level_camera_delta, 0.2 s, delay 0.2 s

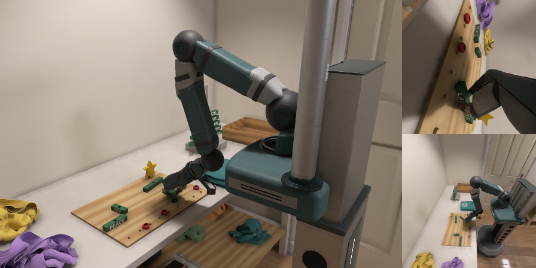R -104 597 1066, -15 76 63, -97 0 -24, 6, tips 15 33 124, 16 62 125, 6 45 63. Base. Camera 1371, 0 33 94, 100 0 0

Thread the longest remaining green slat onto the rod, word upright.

R499477507500502500494t500508497i501492498m500500500 B500500500
